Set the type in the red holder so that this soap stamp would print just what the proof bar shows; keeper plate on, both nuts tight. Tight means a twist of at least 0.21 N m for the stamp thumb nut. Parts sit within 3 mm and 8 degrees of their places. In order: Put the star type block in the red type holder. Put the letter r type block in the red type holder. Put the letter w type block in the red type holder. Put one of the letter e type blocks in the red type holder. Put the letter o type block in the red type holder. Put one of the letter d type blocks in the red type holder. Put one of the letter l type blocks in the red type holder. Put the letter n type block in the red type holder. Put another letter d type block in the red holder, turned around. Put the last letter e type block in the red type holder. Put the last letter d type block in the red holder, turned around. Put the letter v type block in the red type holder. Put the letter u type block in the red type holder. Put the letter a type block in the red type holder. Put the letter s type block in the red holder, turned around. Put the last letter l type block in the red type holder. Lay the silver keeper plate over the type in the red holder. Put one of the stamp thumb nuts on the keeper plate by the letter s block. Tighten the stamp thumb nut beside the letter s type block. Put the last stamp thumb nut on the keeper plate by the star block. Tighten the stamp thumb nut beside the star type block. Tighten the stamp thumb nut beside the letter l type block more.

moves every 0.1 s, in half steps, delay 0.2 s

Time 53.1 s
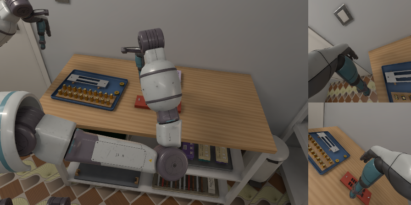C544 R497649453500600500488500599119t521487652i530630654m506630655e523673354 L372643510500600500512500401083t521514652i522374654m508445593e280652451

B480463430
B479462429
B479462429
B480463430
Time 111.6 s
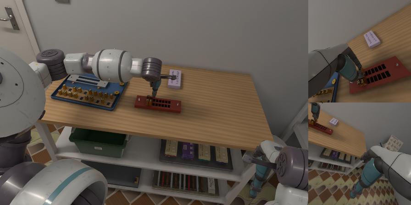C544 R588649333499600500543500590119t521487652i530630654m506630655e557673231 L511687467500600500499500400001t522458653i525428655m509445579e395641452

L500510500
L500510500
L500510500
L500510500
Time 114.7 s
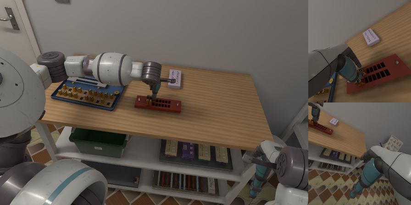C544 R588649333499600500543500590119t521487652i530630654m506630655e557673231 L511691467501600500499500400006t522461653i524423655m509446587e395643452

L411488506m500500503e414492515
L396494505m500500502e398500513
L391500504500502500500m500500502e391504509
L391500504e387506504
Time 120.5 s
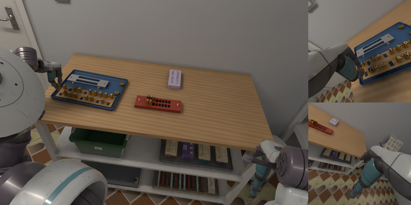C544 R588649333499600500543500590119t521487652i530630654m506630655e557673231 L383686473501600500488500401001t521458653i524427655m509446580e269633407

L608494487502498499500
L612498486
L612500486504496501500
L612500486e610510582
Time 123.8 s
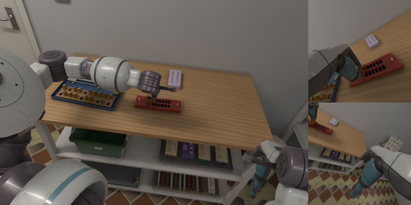C544 R588649333499600500543500590119t521487652i530630654m506630655e557673231 L511686457502599515498515401001t521458653i524427655m509445579e397642451

L500510500
L500510500
L500510500500498500500
L500512500
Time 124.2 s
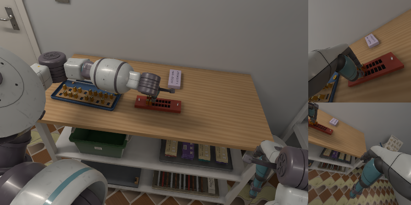C544 R588649333499600500543500590119t521487652i530630654m506630655e557673231 L511689457503599515498515401001t522458653i524427655m509445579e397644451

L500512500
L500512500
L500510500
L500506500
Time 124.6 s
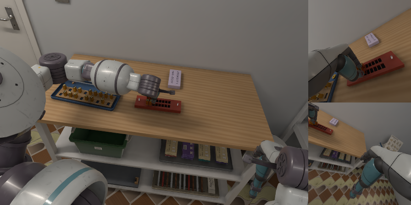C544 R588649333499600500543500590119t521487652i530630654m506630655e557673231 L511691457502599515499515401001t523458653i524427655m509445579e397645451

hold
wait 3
L499500498
L499504498
L500508500t502483495
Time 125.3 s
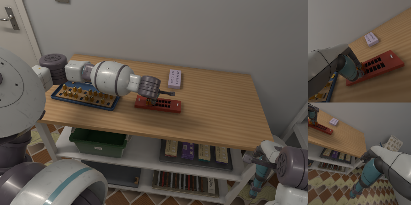C544 R588649333499600500543500590119t521487652i530630654m506630655e557673231 L511692458502599515499515401001t523458653i524427655m509445579e397646451

L500510500e498498501
L500510500
L500508500
L500508500
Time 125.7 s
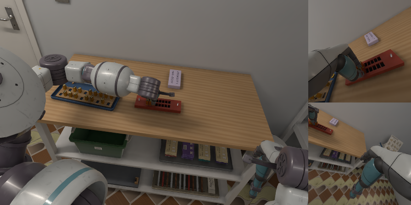C544 R588649333499600500543500590119t521487652i530630654m506630655e557673231 L510694457502599515499515401001t522458653i524427655m509445579e397647451

L500504500
hold
hold
L500502500t501491497i502509497
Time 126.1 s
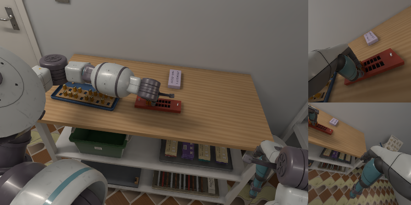C544 R588649333499600500543500590119t521487652i530630654m506630655e557673231 L510695457502599515499515401001t522458653i524427655m509445579e397647451

Lt500501500i500501500
Li500499500
Lt500501500
Lt500501500i500500499
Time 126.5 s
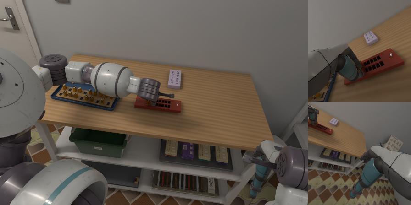C544 R588649333499600500543500590119t521487652i530630654m506630655e557673231 L510695457503599515499515401003t522459653i524426655m509445579e397647451

Li499499500
Lt500503500i499497500
hold
Lt500501500
Li500498500
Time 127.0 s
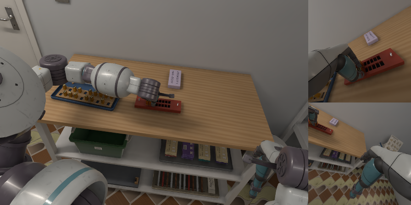C544 R588649333499600500543500590119t521487652i530630654m506630655e557673231 L510695457502599515499515401006t522461653i524424655m509445579e397647451

L500496500
L500490500
L500482500
L500474500i500501500
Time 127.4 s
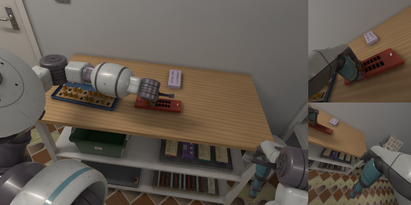C544 R588649333499600500543500590119t521487652i530630654m506630655e557673231 L510695457502599515499515401008t522462653i523422655m509445579e397647451

L492470501m500500501
L480468505500502500500m500500502
L457472511m500501509e458480513
L431480516498502501500m500501506e431484516
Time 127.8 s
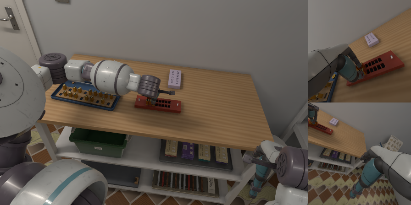C544 R588649333499600500543500590119t521487652i530630654m506630655e557673231 L510690457503599515499515401008t522462653i524422655m509445579e396645451

L407488520496502501500e404494517
L393494523494502500500m500501505e390498513
L388500525494502502500e383498510
L388500525494504502500e382496503
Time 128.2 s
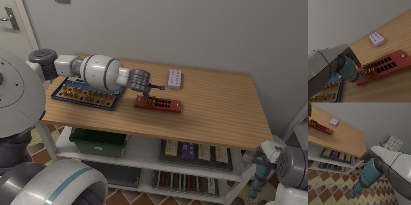C544 R588649333499600500543500590119t521487652i530630654m506630655e557673231 L498686460503599514498514401007t522462653i524422655m509446586e383642454

L388500525494504502500m500499503e376498497
L388498525494504502500e376496491
L388498525494502502500m500499502e376498484
L388500525494502502500e376496478
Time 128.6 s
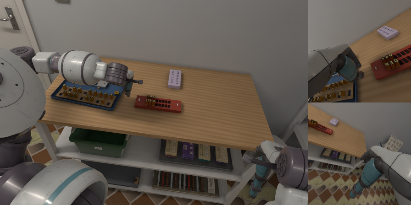C544 R588649333499600500543500590119t521487652i530630654m506630655e557673231 L475686465502599511495511401007t522462653i524422655m509447591e358642455

L388502525494504502500e377492471
L388500525494504502500e379490464
L388500525494504502500e381490457
L388498525494504502500e385490451
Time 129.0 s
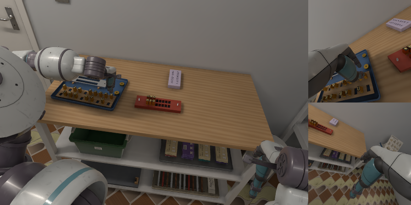C544 R588649333499600500543500590119t521487652i530630654m506630655e557673231 L452686470502600507492508401007t522462653i524422655m509446593e333641451

L388502525494502502500e388492446
L388500525494502500500e390488439
L388502525494502500500e396488435
L390506524496504501500e404488432
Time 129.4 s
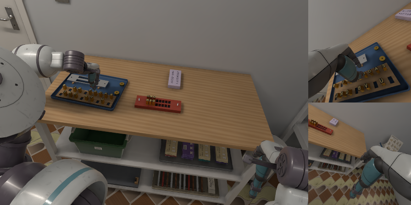C544 R588649333499600500543500590119t521487652i530630654m506630655e557673231 L429686475501600504490504401007t522462653i524422655m509446593e309639441

L402514522e413492435
L419522518498502501500e436496446
L447528512e460500463
L475528507
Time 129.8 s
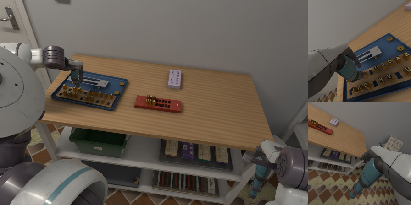C544 R588649333499600500543500590119t521487652i530630654m506630655e557673231 L406687480500600501488501401007t522462653i524422655m509446593e289637428

L494522502
L500510500
hold
hold
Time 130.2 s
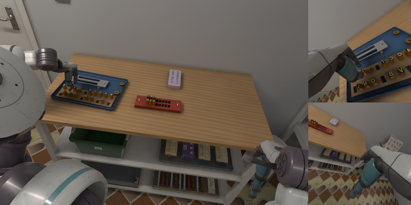C544 R588649333499600500543500590119t521487652i530630654m506630655e557673231 L399693482500600500487500401007t522462653i524422655m509446593e284637423

L499510498t499503500i499497500
L499518498t499504500i499496500
L499524498
L500522500
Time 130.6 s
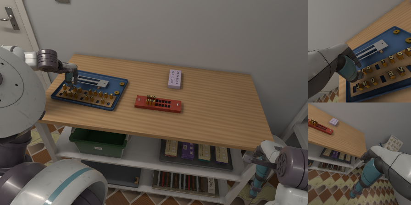C544 R588649333499600500543500590119t521487652i530630654m506630655e557673231 L399694482500600500487500401009t522463653i523421655m509446593e284638423

L500514500
hold
hold
Lt500498500i500503500
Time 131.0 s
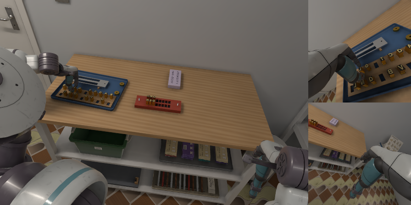C544 R588649333499600500543500590119t521487652i530630654m506630655e557673231 L399697482500600500487500401013t521466653i523419655m509446593e284639423

Lt500494500i501506500
Li501506500
Lt500495500i501506500
Lt500496500i500506500
Lt500496500i500502500
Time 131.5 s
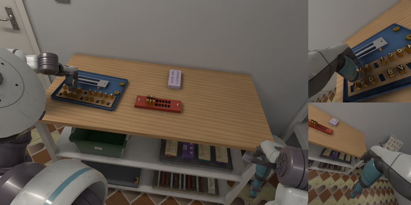C544 R588649333499600500543500590119t521487652i530630654m506630655e557673231 L399697482500600500487500401005t521460653i524424655m509446593e284639423

Lt501497499i501505498
Lt501491497i502511496m500500497
Lt502485495i503518494m500501496
Lt502483495i503518494
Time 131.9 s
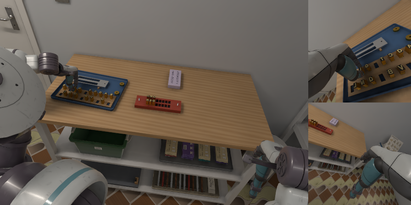C544 R588649333499600500543500590119t521487652i530630654m506630655e557673231 L399697482500600500487500401003t521459653i524426655m509446593e284639423

Lt502483495m500500496
L502496499m500500496
L502490499m500500496
L500480500m500500496
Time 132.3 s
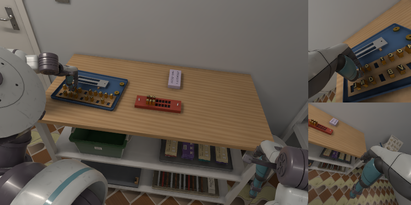C544 R588649333499600500543500590119t521487652i530630654m506630655e557673231 L399697482500600500487500401001t521458653i524428655m509446587e284639423

L500474500
L500466500m500500496
L502462499
L504456499m500499497
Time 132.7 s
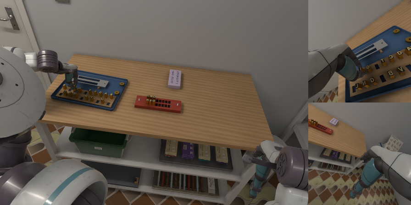C544 R588649333499600500543500590119t521487652i530630654m506630655e557673231 L399693482500600500487500401001t521458653i524428655m509446583e284638423

L514454497498498501500
L543458495e535488534
L572468494e561492553
L596482489501498502500e583500566
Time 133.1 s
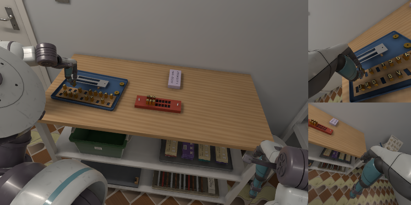C544 R588649333499600500543500590119t521487652i530630654m506630655e557673232 L401684481500600500488500401001t521458653i524428655m509445580e285636424

L605492486e594506569
L610498487500498500500e602506566
L610498487500498500500m500499499e609506561
L610500487500496500500e611506556
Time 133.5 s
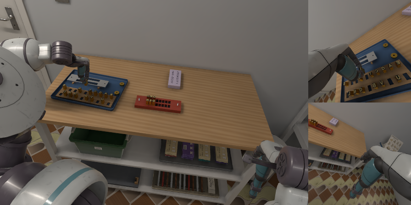C544 R588649333499600500543500590119t521487652i530630654m506630655e557673231 L421681479500600500489500401001t521458653i524428655m509445580e300636436

L611502484e611506550
L610500487502496499500e613504543
L609500485e613502537
L609498485500498500500e617502531
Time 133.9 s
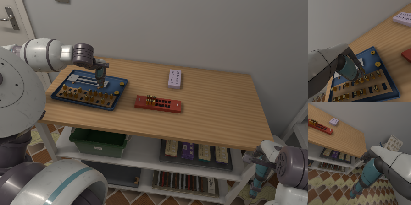C544 R588649333499600500543500590119t521487652i530630654m506630655e557673231 L443681476500600499491499400002t521458653i524428655m509444579e322637448

L609500485500498500500e615502525
L610500487502496499500e615500519
L610500487e615500513
L610498487502498499500e611500508
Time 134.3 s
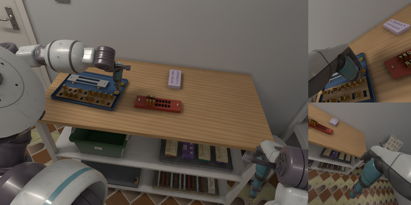C544 R588649333499600500543500590119t521487652i530630654m506630655e557673231 L465681473500600499494499400002t521458653i524428655m509444579e346638454

L609500485500498500500e613500502
L610500487e611498497
L610500487501498497500e609496491
L604502487501496497500e604498487
